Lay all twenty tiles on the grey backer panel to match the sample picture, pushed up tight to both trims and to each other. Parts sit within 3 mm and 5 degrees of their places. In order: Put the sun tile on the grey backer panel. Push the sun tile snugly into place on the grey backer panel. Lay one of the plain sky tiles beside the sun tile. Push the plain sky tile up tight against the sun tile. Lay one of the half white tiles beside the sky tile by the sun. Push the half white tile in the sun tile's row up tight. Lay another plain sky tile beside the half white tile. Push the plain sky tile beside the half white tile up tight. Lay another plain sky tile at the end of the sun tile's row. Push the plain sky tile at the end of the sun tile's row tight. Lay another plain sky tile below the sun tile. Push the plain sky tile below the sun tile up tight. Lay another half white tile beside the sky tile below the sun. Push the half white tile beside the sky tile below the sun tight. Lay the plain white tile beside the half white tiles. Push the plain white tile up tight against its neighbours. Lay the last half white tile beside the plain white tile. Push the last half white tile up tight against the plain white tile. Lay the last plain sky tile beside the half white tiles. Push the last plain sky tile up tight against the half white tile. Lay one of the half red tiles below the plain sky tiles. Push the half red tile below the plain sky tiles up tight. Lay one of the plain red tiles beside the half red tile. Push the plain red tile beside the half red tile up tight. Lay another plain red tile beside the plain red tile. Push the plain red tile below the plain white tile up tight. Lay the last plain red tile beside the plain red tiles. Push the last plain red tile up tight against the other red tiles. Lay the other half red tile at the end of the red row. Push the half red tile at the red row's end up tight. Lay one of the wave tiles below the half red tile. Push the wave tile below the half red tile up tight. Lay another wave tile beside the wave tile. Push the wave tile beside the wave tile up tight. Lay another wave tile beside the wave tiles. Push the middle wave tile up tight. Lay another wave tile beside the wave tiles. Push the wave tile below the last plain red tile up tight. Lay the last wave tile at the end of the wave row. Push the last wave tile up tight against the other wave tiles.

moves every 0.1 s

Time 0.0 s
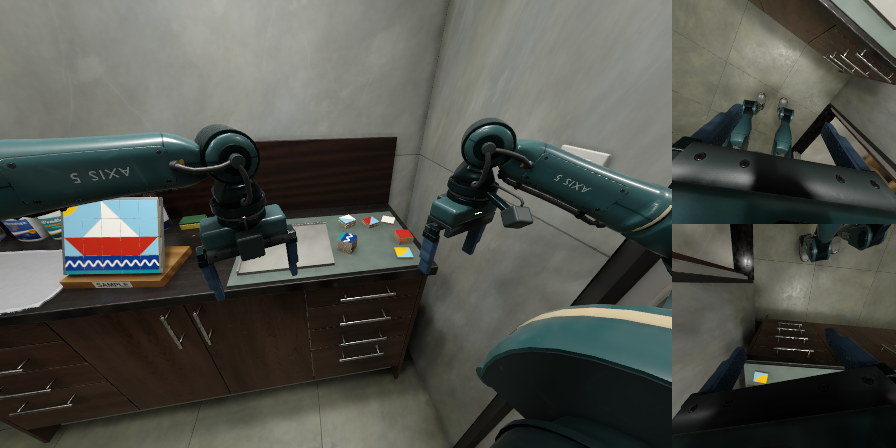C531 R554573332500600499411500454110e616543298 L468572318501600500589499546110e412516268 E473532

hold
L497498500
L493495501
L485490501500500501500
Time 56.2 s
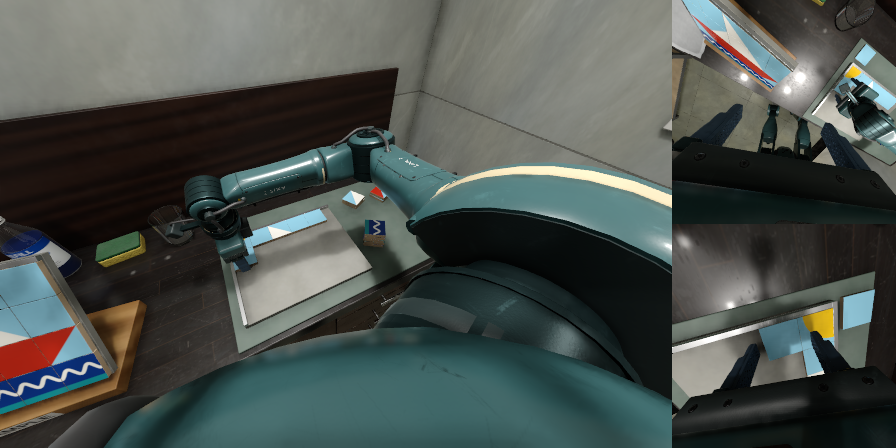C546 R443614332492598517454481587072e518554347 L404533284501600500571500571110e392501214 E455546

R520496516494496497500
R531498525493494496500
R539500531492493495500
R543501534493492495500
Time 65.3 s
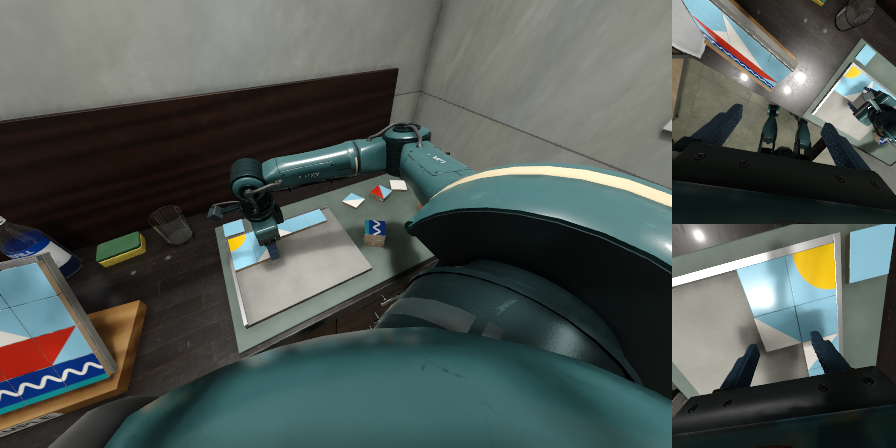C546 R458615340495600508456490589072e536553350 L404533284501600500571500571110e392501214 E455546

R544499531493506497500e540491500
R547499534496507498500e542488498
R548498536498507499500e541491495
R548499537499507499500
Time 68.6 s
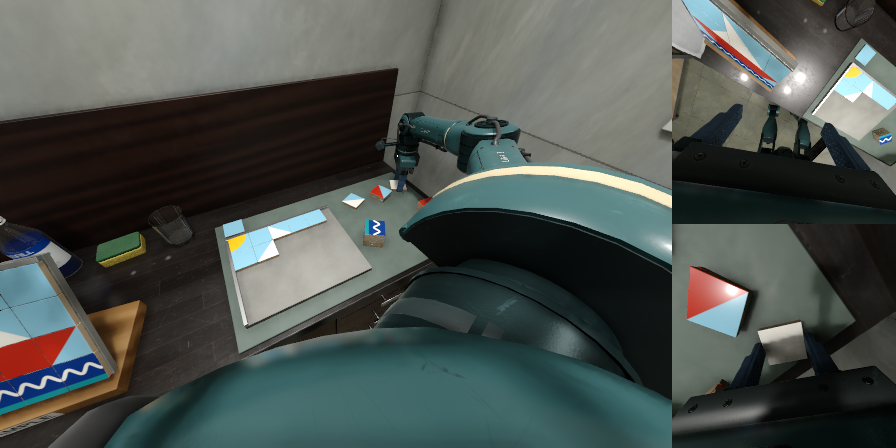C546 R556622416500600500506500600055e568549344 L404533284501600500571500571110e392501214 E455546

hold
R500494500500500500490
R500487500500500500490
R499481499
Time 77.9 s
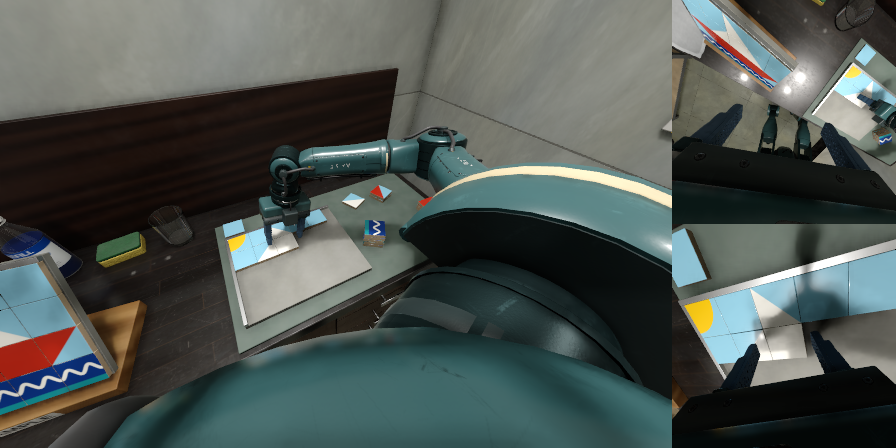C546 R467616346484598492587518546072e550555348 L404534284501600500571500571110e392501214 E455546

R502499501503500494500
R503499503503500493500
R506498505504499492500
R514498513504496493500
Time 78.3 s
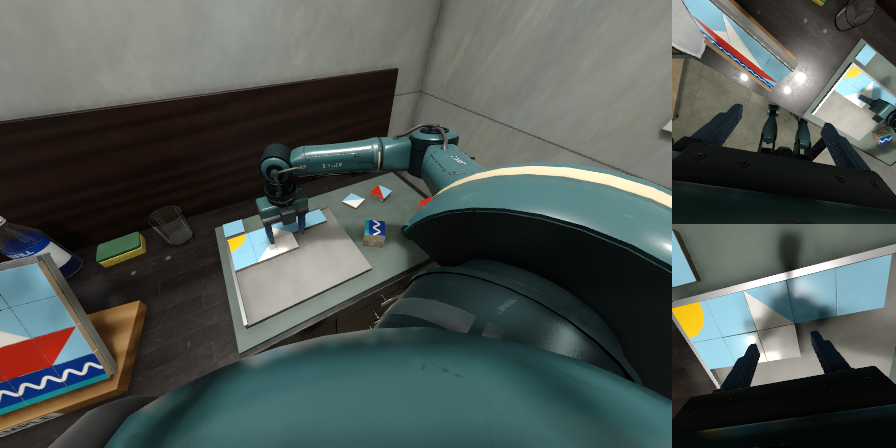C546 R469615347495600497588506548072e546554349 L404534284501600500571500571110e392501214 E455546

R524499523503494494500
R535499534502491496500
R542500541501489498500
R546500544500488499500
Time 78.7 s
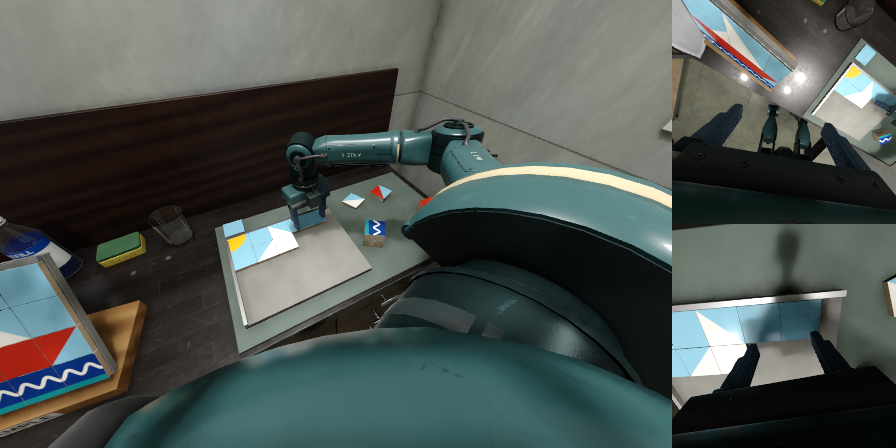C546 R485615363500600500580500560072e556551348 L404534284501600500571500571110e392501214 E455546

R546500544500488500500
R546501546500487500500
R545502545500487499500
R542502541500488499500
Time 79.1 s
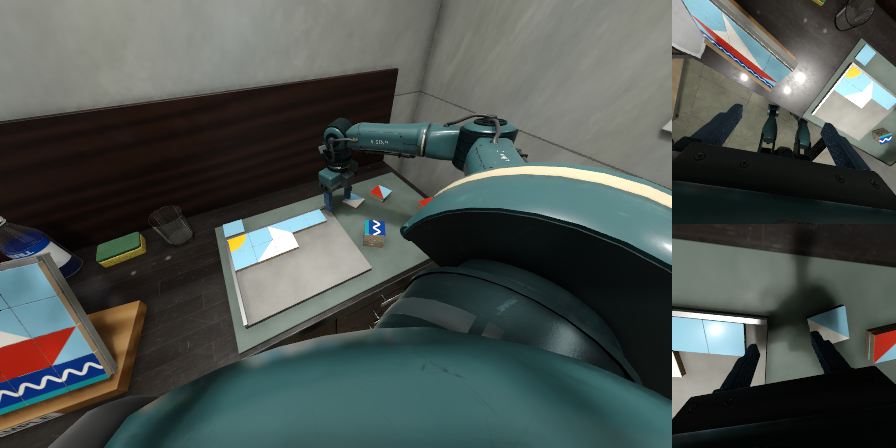C546 R505615383500600500567500574072e567548345 L404534284501600500571500571110e392501214 E455546

R537502535500490500500
R527501526501492500500
R515500515501495500500
R507500507
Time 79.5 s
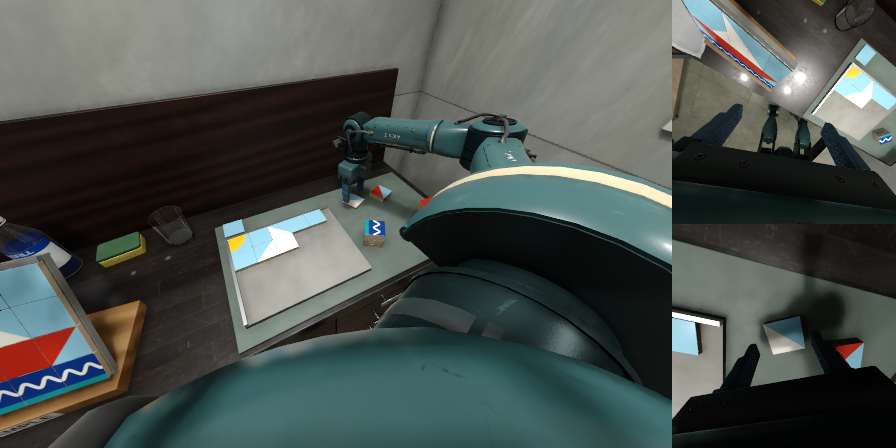C546 R515616393500600500559500580072e570548344 L404534284501600500571500571110e392501214 E455546

hold
hold
hold
hold
R500506500
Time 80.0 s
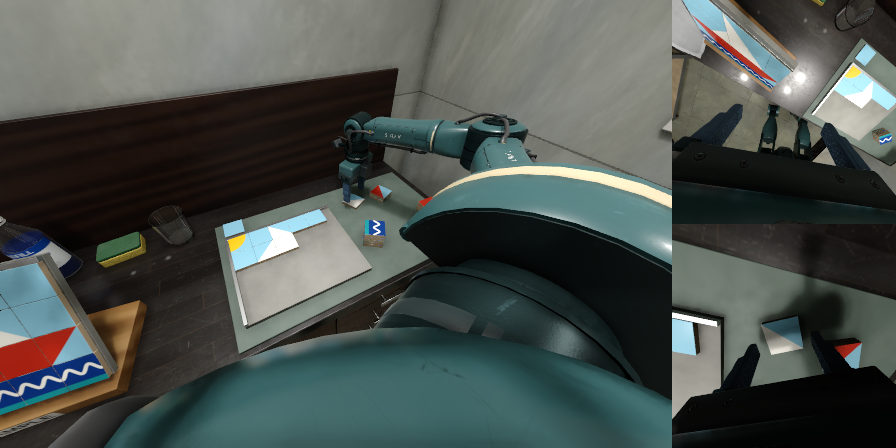C546 R515616394500600500560500580072e570548344 L404534284501600500571500571110e392501214 E455546

R500511500
R500512500
R500511500e497499502
R500509500
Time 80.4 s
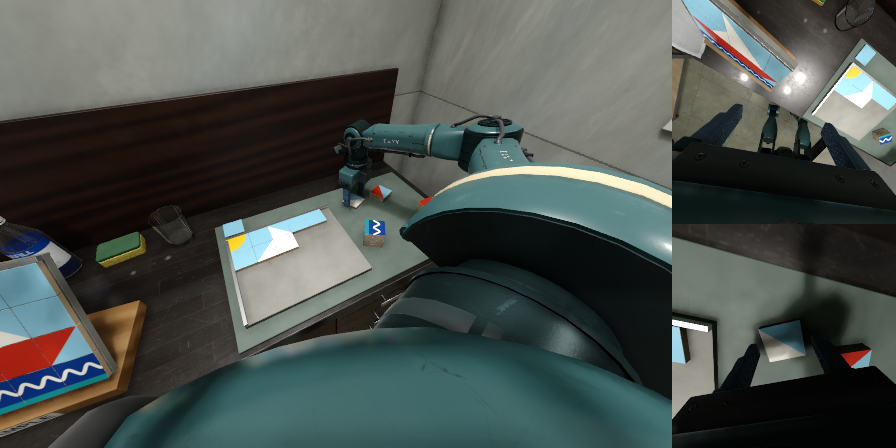C546 R515621393500600500560500580072e569548344 L404533284501600500571500571110e392501214 E455546

R500507500
R500505500
R500503500
hold
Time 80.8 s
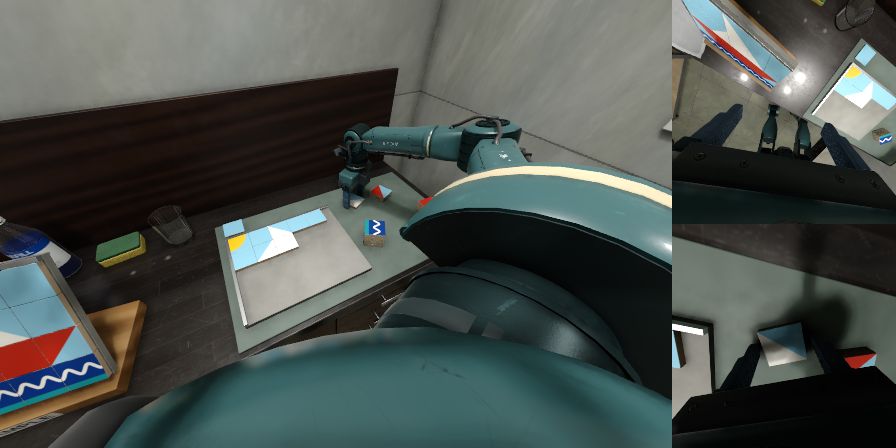C546 R515623393500600500560500580072e568549344 L404533284501600500571500571110e392501214 E455546

hold
R500500500500500500473
hold
hold
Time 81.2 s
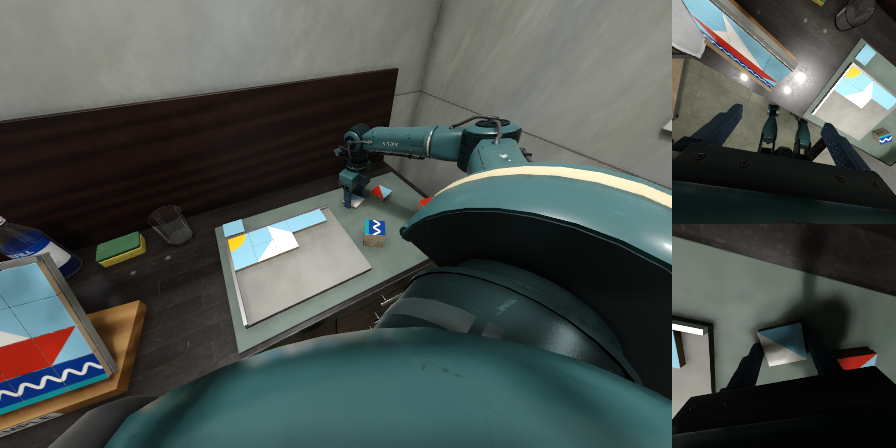C546 R515623393500600500560500580056e568549344 L404533284501600500571500571110e392501214 E455546

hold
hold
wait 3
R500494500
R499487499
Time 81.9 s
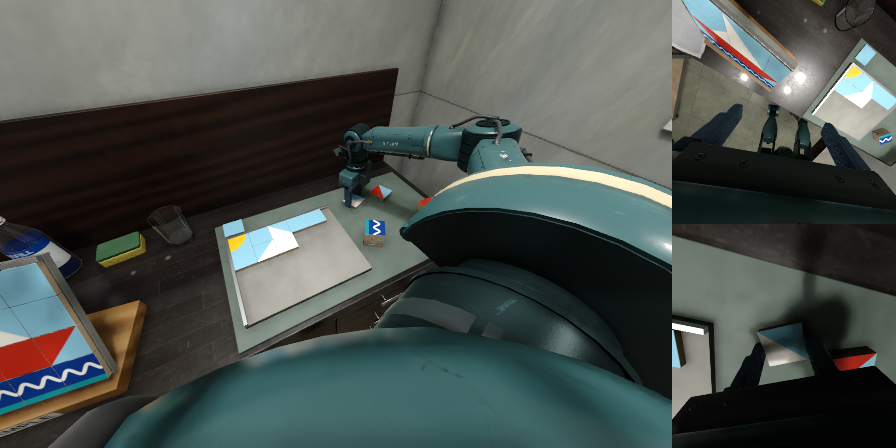C546 R515623393500600500560500580054e569548344 L404533284501600500571500571110e392501214 E455546

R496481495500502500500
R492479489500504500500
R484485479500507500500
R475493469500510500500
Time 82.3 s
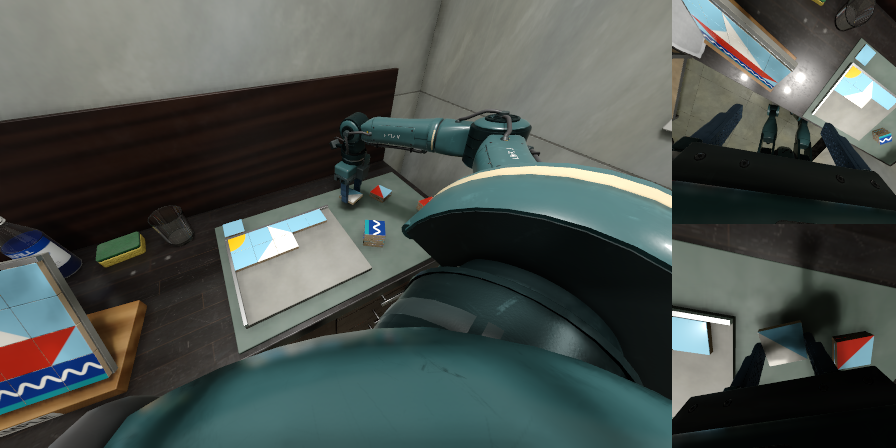C546 R511614388500600501565500576054e570546344 L404533284501600500571500571110e392501214 E455546

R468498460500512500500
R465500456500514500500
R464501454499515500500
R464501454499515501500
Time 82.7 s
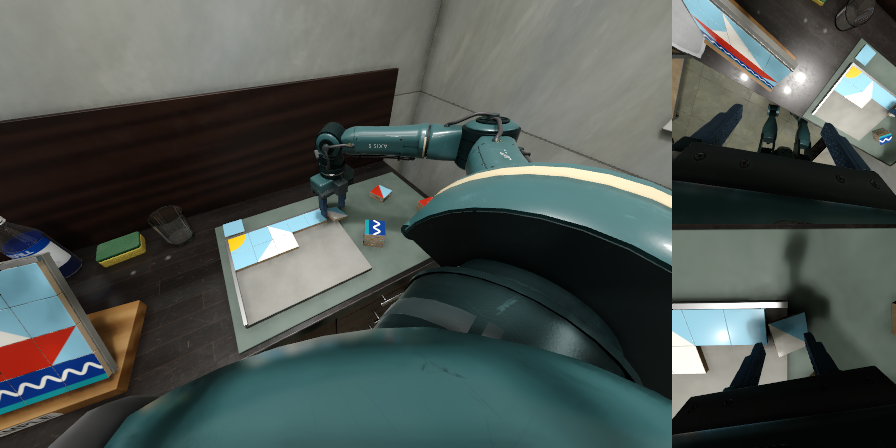C546 R496614369501600500579499562055e566548345 L404533284501600500571500571110e392501214 E455546

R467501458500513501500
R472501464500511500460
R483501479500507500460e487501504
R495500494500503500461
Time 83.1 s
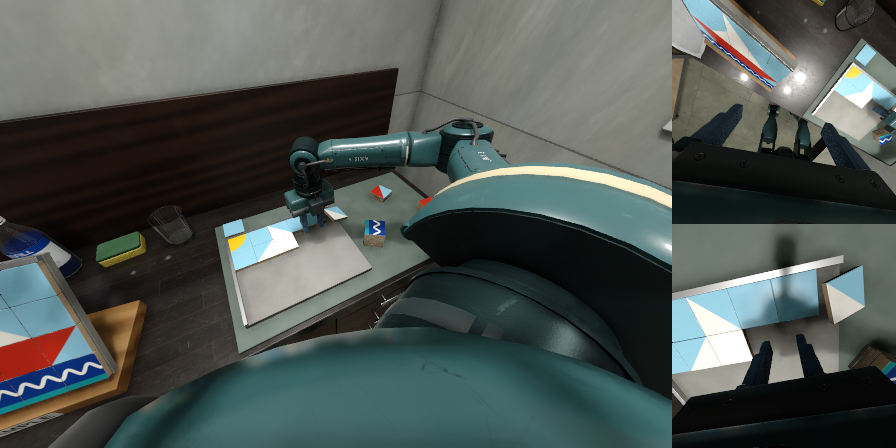C546 R485614354500600501587499549030e559550347 L404533284501600500571500571110e393501214 E455546

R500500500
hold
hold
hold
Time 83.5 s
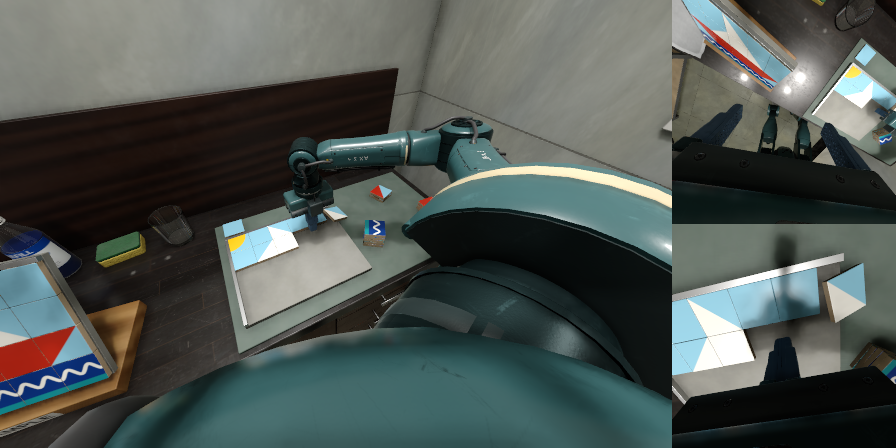C546 R485614354500600501588499548000e559550347 L404533284501600500571500571110e392501214 E455546

R504494504499499502540
R508489510498498504540
R515488518496496507540
R522490526495494511540
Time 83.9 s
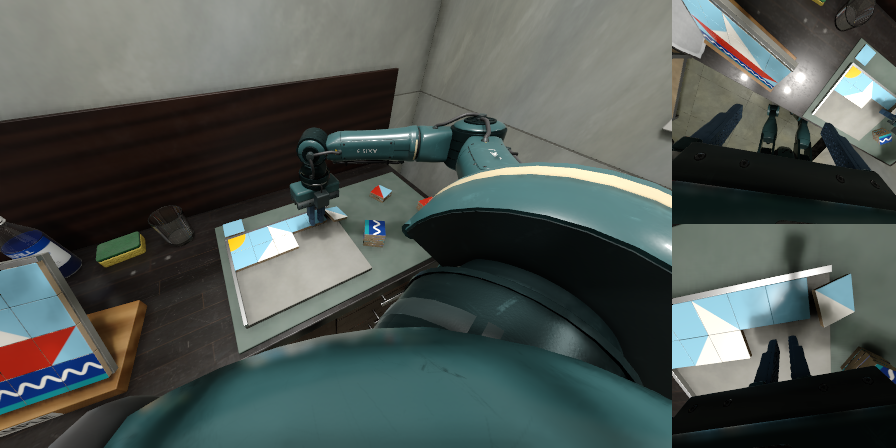C546 R488610358494600497586506551019e565548346 L404533284501600500571500571110e392501214 E455546

R528494533494492514540
R530498534494492514537
R525500529495493513500
R518502522496494510500
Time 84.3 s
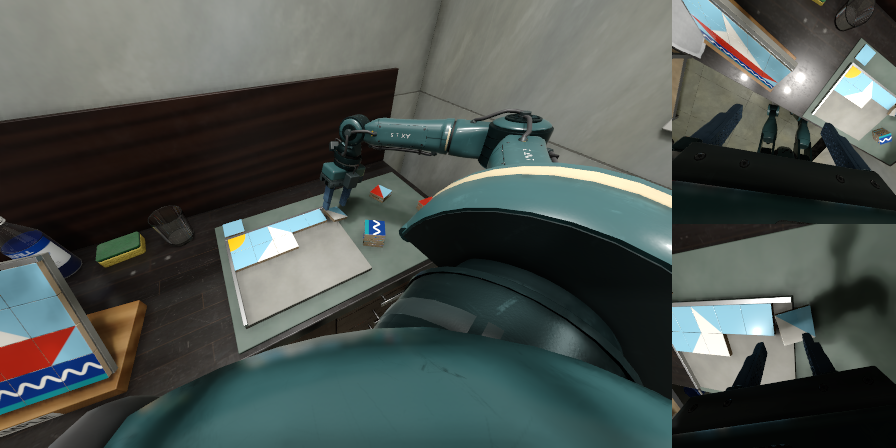C546 R500609372475596487577528558055e577545340 L404533284501600500571500571110e392501214 E455546

R510505513498497505500
R504507505500499502500
R501505501
R501502500
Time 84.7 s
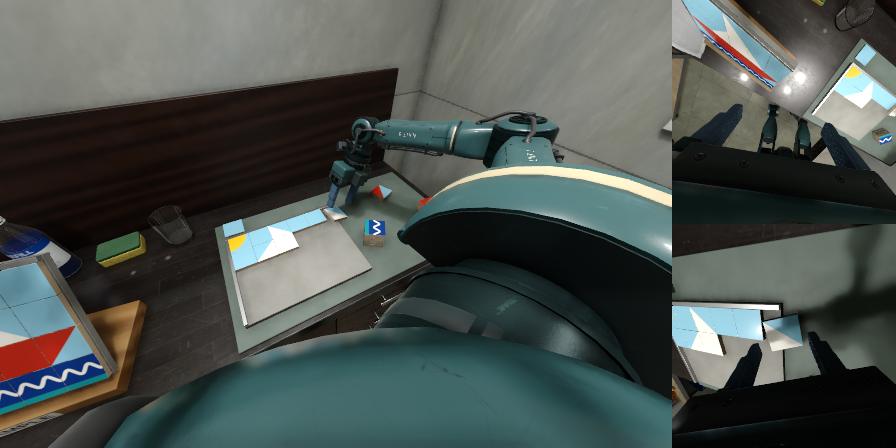C546 R503611376470594484573533560065e578545340 L404533284501600500571500571110e392501214 E455546

hold
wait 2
R498504499
R497509498
R496511498501500501500
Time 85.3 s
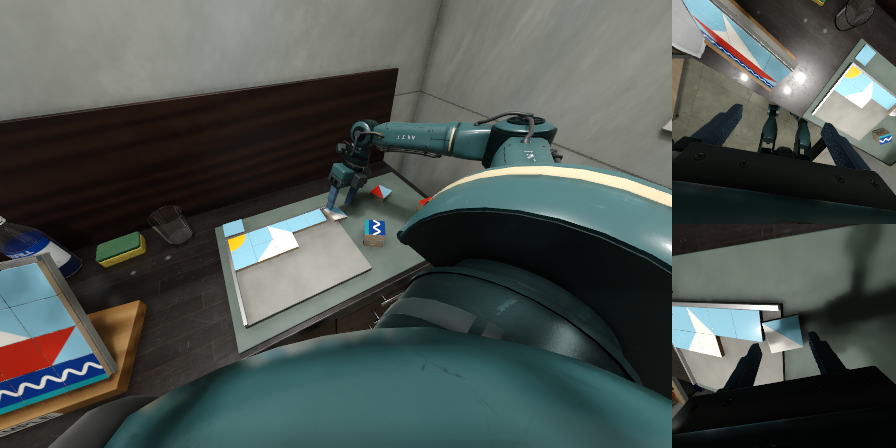C546 R502613375470594485573533560065e577546340 L404533284501600500571500571110e392501214 E455546

R496511499
R497510499
R497509499
R497507499
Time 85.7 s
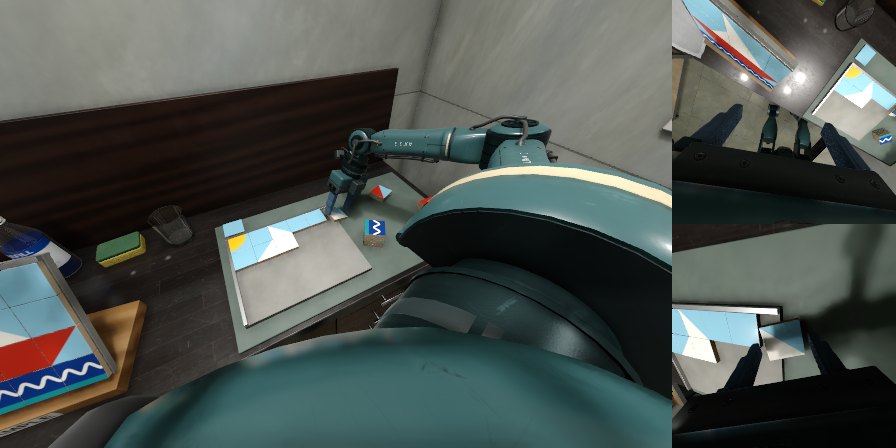C546 R501617375469594485573533560065e576547340 L404533284501600500571500571110e392501214 E455546

R498506499
R499504499
R500502500
R500501500
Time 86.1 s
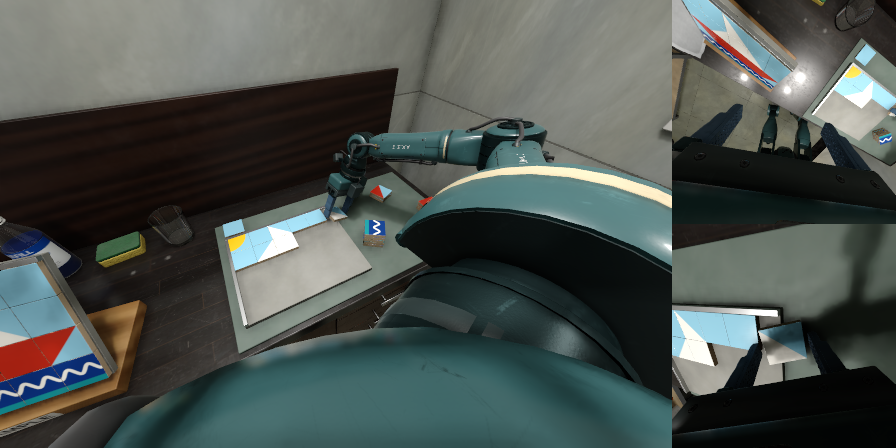C546 R500619375469594485573533560065e576548341 L404533284501600500571500571110e392501214 E455546

R500501500500500500480
R500500500
hold
hold
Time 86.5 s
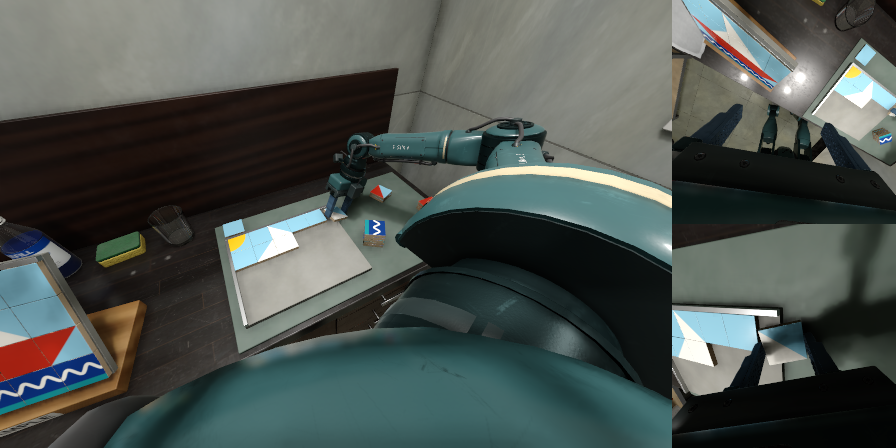C546 R500619375469594485573533560055e576548341 L404533284501600500571500571110e392501214 E455546

hold
hold
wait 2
R500496500500500499500
R500492499501500498500
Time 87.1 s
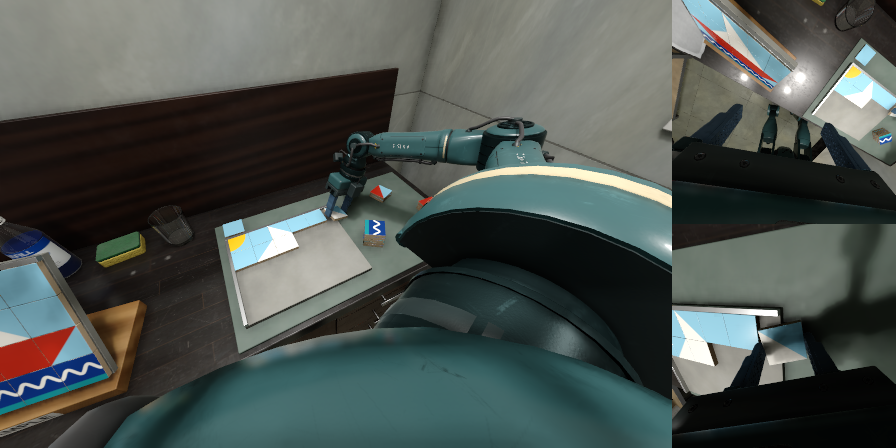C546 R500618375470594486573532560054e576548341 L404533284501600500571500571110e392501214 E455546

R497488496502501494500
R494486491504502490500
R487489482505504487500
R480494473505506486500
